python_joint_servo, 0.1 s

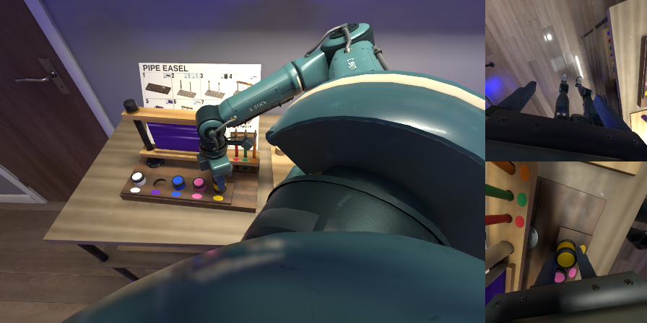R joints 84 75 -113 118 -106 66 -11, 344 -341 87, 0 0 -100, -84 54 0, 35. L joints 105 50 -87 119 -75 98 -110, 376 180 337, 0 0 -100, 0 -100 0, 110. Torso joints 507. Base. Head -56 48. Camera 73 -65 593, 37 -55 -74, -83 -56 0
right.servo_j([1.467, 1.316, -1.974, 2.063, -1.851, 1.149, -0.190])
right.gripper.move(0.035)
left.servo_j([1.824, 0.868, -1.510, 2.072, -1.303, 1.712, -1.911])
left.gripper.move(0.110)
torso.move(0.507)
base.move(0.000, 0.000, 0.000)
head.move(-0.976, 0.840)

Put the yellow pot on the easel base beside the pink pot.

right.servo_j([1.460, 1.311, -1.977, 2.061, -1.857, 1.142, -0.185])
right.gripper.move(0.000)
